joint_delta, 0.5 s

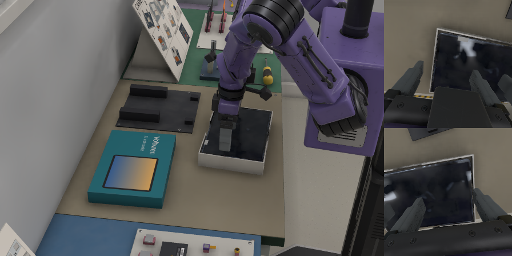R joints 125 31 60 131 87 75 65, 329 -71 87, 0 1 -100, 4 -100 -1, 94. L joints 150 20 39 136 -39 -50 88, 325 99 89, 1 -1 -100, 3 -100 1, 94. Torso joints 680. Base. Camera 163 1315 919, 17 -81 -55, -97 -23 3

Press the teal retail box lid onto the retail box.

R411351544196565519324500 L468683383362497386318500 B500500500
